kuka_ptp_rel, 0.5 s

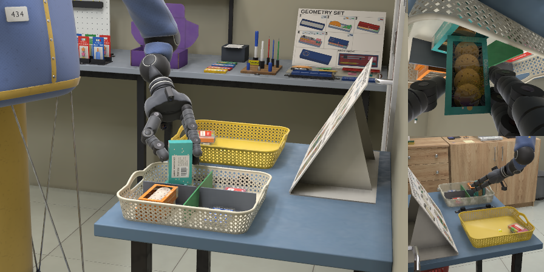R joints 119 -4 -143 114 -75 -27 153, 814 -105 98, 71 -42 -56, 55 83 8, 48, tips 0 -46 177, 15 23 190, -15 25 191. Torso joints 673. Base. Camera 1756 -1226 532, -60 76 -26, 78 62 2

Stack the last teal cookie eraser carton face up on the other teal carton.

PTP_REL {A1 6.60, A2 11.06, A3 5.41, A4 -1.37, A5 9.53, A6 15.00, A7 -12.10}
GRIP(32.1)
SET_index({index_x 0.0, index_y -1.3, index_z 0.3})
SET_base({forward 0.0, left -0.2, turn_left -0.05})
